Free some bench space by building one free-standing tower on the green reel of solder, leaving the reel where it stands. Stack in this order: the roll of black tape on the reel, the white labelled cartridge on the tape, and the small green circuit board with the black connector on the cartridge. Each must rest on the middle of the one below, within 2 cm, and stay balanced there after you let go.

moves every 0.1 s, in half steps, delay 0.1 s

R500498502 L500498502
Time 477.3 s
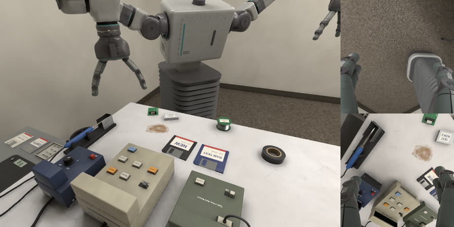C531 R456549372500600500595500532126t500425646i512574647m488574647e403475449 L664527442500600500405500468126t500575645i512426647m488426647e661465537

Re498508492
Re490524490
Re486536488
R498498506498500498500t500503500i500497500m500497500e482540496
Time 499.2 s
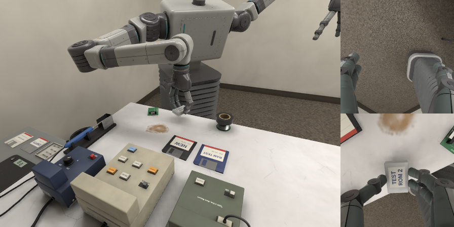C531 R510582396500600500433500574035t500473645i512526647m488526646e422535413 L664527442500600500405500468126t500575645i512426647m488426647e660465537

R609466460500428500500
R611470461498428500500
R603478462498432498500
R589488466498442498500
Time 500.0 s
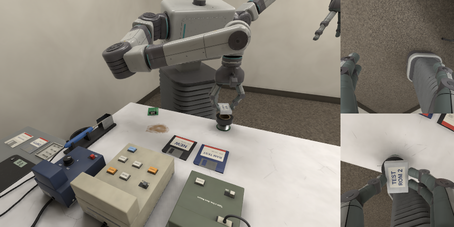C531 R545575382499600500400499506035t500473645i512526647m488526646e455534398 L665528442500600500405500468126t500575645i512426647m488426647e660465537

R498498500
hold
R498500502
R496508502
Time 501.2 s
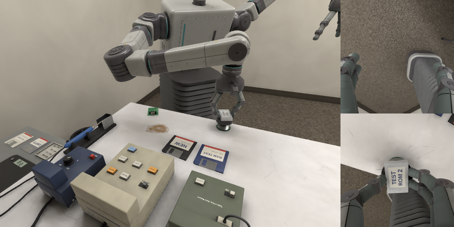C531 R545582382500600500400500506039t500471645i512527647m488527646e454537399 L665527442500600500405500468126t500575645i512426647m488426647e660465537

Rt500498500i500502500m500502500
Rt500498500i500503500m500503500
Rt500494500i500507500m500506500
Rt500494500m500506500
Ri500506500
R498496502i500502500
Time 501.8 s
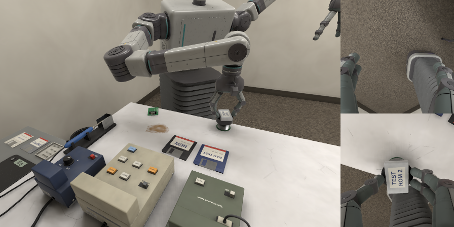C531 R545582382500600500400500506050t500466645i512533647m488533646e454537399 L665527442500600500405500468126t500575645i512426647m488426647e660465537

hold
hold
R498494500
hold
R498496502
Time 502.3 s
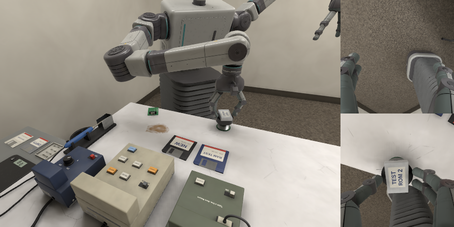C531 R545582382500600500400500506052t500465645i512534647m488534646e454537399 L665527442500600500405500468126t500575645i512426647m488426647e660465537

hold
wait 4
R496498502
hold
hold
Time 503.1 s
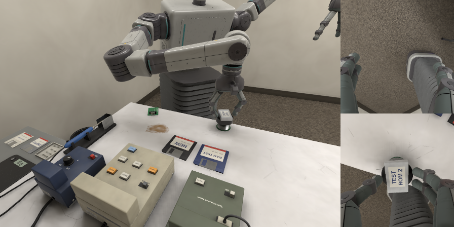C531 R545582382500600500400500506052t500465645i512534647m488534646e453537399 L665527442500600500405500468126t500575645i512426647m488426647e660465537

hold
R498484500
R494470502
R474468513
R447476525
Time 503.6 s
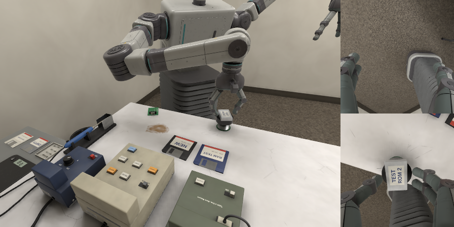C531 R544578383500600500400500506052t500465645i512534647m488534646e452535399 L665527442500600500405500468126t500575645i512426647m488426647e660465537

R421486538500498500500
R403494548500496500500
R391502551500494500500
R391504552
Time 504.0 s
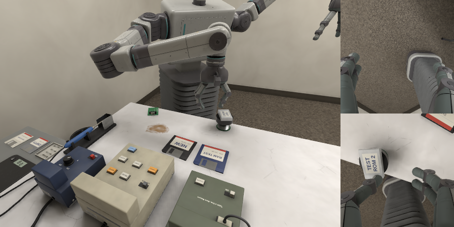C531 R527576391500600500400500504052t500465645i512534647m488534646e433534406 L664527442500600500405500468126t500575645i512426647m488426647e661465537

R393508552502496500500
R395508552502496502500
R395512552500496502500
R393514552500496500500
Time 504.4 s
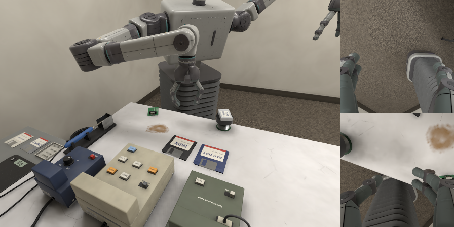C531 R505578401500600500400500501052t500465645i512534647m488534646e410529422 L664527442500600500405500468126t500575645i512426647m488426647e661465537

R395516552502494500500
R397520550
R405526546500496500500
R419528538
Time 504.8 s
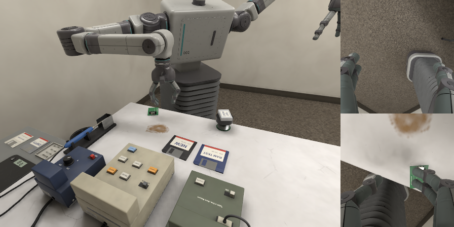C531 R484583412500600500400500498052t500465645i512534647m488534646e393516446 L664527442500600500405500468126t500575645i512426647m488426647e661465537

R445524527
R470518515
R488510506
R494502502
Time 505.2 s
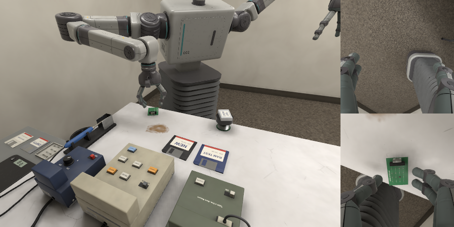C531 R474588416500600500400500497052t500465645i512534647m488534646e390510456 L664527442500600500405500468126t500575645i512426647m488426647e661465537

hold
hold
hold
hold
R502498502
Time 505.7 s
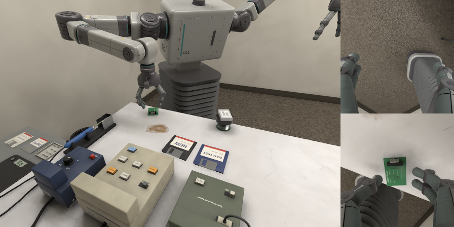C531 R473588416500600500400500497052t500465645i512534647m488534646e390509456 L664527442500600500405500468126t500575645i512426647m488426647e660465537

hold
R502498502
hold
hold
hold
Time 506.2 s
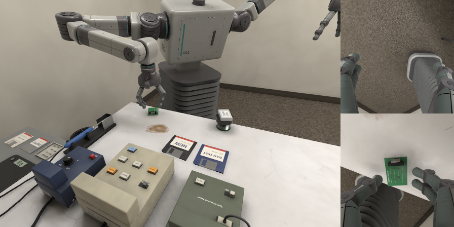C531 R474588416500600500400500497052t500465645i512534647m488534646e390510455 L664527442500600500405500468126t500575645i512426647m488426647e661465537

R500508500500498500500
R500518500t500503500i500497500m500498500
R502526502t500502500i500499500m500499500
R500528502500500502500t500506499i500496499m500496499
R500522502t500503500i500497500m500496500
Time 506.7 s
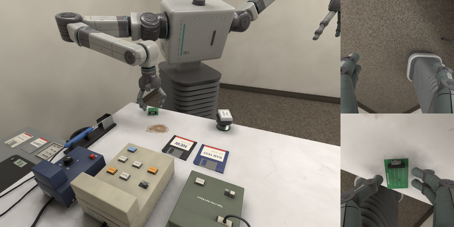C531 R474592416500600500400500496050t500467645i512533647m488533646e391512453 L664527442500600500405500468126t500575645i512426647m488426647e661465537

R500512500t500504500i500496500m500497500
Rt500500501i500499501m500499501
Rt500503500i500497500m500499500
Rt500507498i500494499m500495499
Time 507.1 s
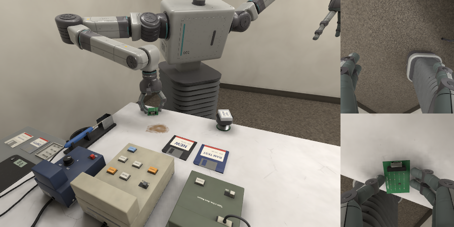C531 R474594416499600500400499496044t500470645i512531647m488530646e391512452 L664527442500600500405500468126t500575645i512426647m488426647e661465537

Rt500511497i500490498m500492498
Rt500512497i500490498m500491498
Rt500509498i500491499m500493499
Rm500493499
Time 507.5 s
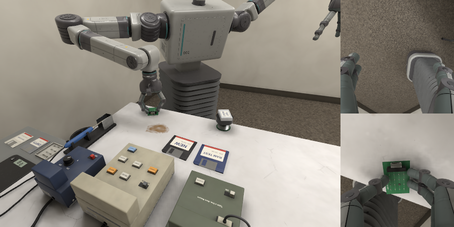C531 R474595416499600500400499496030t500478644i512525645m488525645e391512452 L664527442500600500405500468126t500575645i512426647m488426647e661465537

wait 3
Rt500508498
R500498502
R500492502
R502482502
R514468494
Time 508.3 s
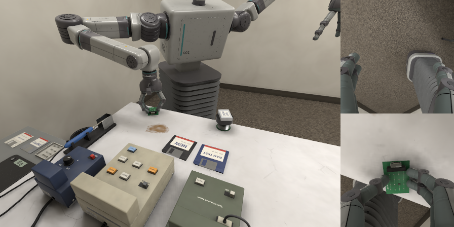C531 R474593416499600500400499496030t500477644i512524646m488524646e391512453 L664527442500600500405500468126t500575645i512426647m488426647e661465537

R530458485
R557454471500502500500
R579456464500504500500
R595458454500504500500e571568384
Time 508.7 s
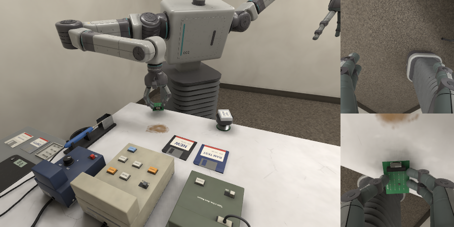C531 R485585411500600500400500497030t500477644i512524646m488524646e396521440 L664527442500600500405500468126t500575645i512426647m488426647e661465537

R603460448500504500500e589558380
R607464446500504500500
R607470450500504500500
R609470450498504498500
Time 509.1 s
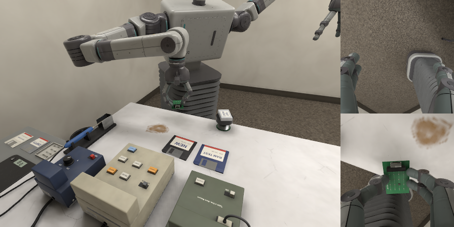C531 R507578399499600501400499500030t500477644i512524646m488524646e416531417 L664527442500600500405500468126t500575645i512426647m488426647e660465537

R607472448498506498500
R607476448
R607480448498504500500
R601486450498504500500
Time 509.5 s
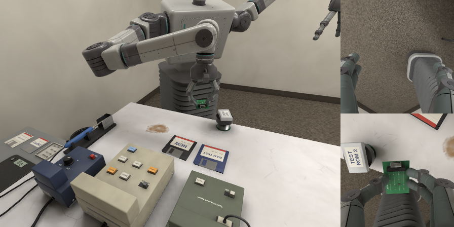C531 R530573388500600501400499503030t500477644i512524646m488524646e440534403 L664527442500600500405500468126t500575645i512426647m488426647e660465537

R589492456
R563500469500502498500
R536504483498502498500
R512504492
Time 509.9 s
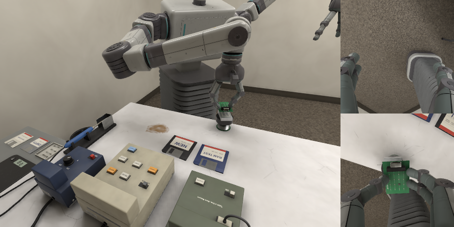C531 R545573381499600501400499505030t500477644i512524646m488524646e454534398 L665528442500600500405500468126t500575645i512426647m488426647e660465537

hold
hold
hold
hold
hold
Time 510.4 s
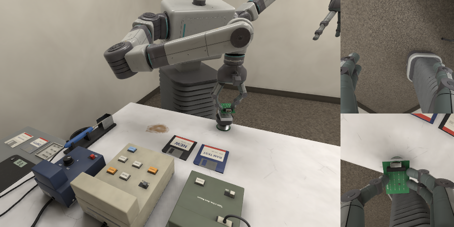C531 R545573381500600500400500506030t500477644i512524646m488524646e455534398 L665527442500600500405500468126t500575645i512426647m488426647e661465537

hold
R496496502
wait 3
R498508502
R498518502
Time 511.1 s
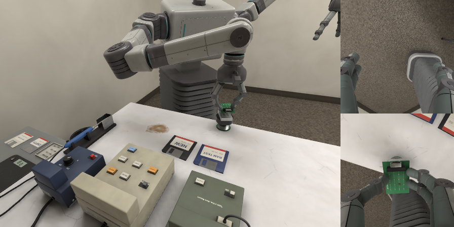C531 R545573381500600500400500506030t500477644i512524646m488524646e454534398 L665527442500600500405500468126t500575645i512426647m488426647e660465537

R498522502
R498520500
R496514500
R496508502m500494499
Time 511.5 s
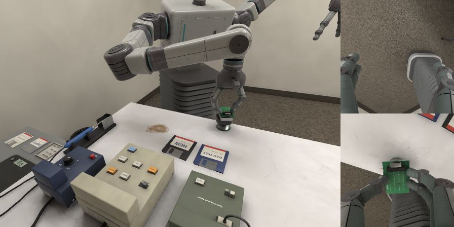C531 R545578381500600500400500505030t500477644i512524646m488524646e454536399 L665527442500600500405500468126t500575645i512426647m488426647e661465537

R498502502t500503499i500497499m500498499
Rt500495500i500504500m500504500
Rt500489501i500509501m500509501
Rt500488501i500510501m500509501
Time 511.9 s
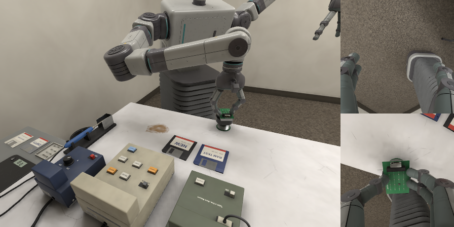C531 R545579381500600500400500506032t500476644i512525646m488525646e454536399 L665527442500600500405500468126t500575645i512426647m488426647e661465537

hold
Ri500503500
hold
hold
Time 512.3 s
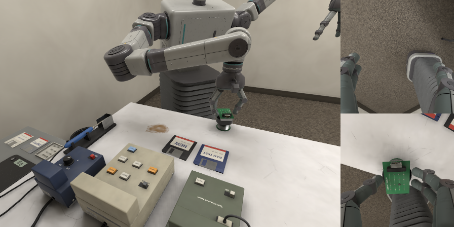C531 R545579381500600500400500506051t500465645i512533647m488533646e454537399 L665527442500600500405500468126t500575645i512426647m488426647e660465537

R498496502
R498494502
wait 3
R498482500t500494500i500506500m500506500
R496466502t500489500i500511500m500512500
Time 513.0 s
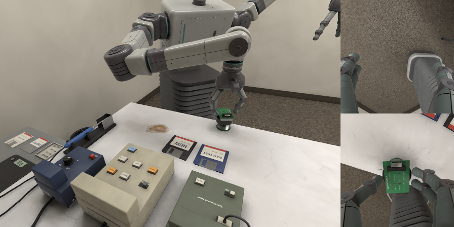C531 R545579381500600500400500506051t500465645i512534647m488533646e454536399 L665527442500600500405500468126t500575645i512426647m488426647e661465537

R488444508t500484500i500516500m500517500e496468494
R476430517t500482500i500518500m500518500e482444494
R457414533t500482500i500519500m500519500e458426499
R441412549t500482500i500519500m500519500e444426507
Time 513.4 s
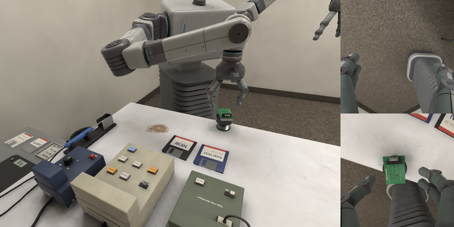C531 R542567383500600500400500506087t500447645i512551647m488551647e449525398 L665527442500600500405500468126t500575645i512426647m488426647e660465537

R435422553t500484500i500519499m500516500e440440515
R437432549t500487500i500514499m500513499e448456517
R455448535t500493501m500508500e466466513
R473468523t500496500m500504500e478470509
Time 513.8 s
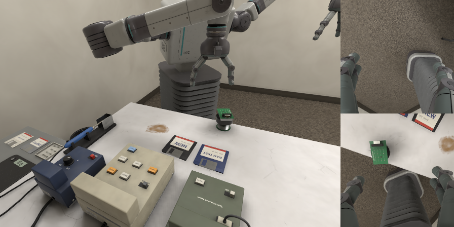C531 R530552393500600499400500506126t500428646i512573646m488571646e438515401 L664527442500600500405500468126t500575645i512426647m488426647e661465537

R488482512t500498500e488478506
R494492504
hold
hold
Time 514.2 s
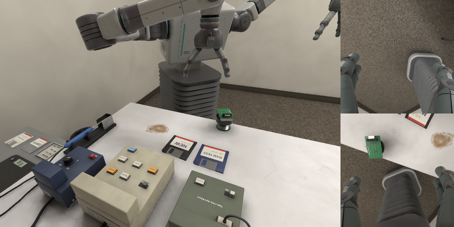C531 R527549395500600500400500506126t500425646i512574646m488574647e436512402 L665527442500600500405500468126t500575645i512426647m488426647e661465537

hold
hold
hold
hold
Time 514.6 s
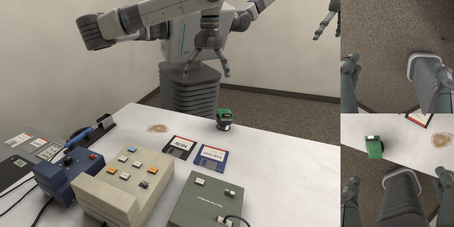C531 R527549395500600500400500506126t500425646i512574646m488574647e436512402 L664527442500600500405500468126t500575645i512426647m488426647e661465537

hold
hold
hold
hold
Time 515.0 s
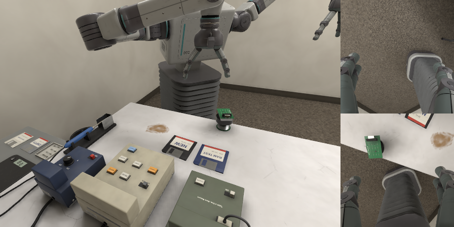C531 R527549395500600500400500506126t500425646i512574646m488574647e436512402 L664527442500600500405500468126t500575645i512426647m488426647e661465537

done
